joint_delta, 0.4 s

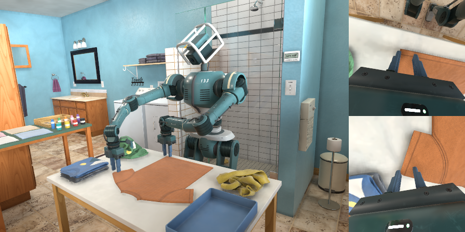R joints 74 29 -96 59 85 -71 31, 571 -228 869, 0 1 -100, -1 100 1, 32. L joints 58 -10 -99 91 59 -89 104, 252 -139 865, 0 0 -100, 0 100 0, 32. Torso joints 477. Base. Camera 1278 776 1382, -76 -62 -20, -63 78 -5

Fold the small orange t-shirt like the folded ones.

R490494501487497508494500 L492500493490492510495500 B500500500
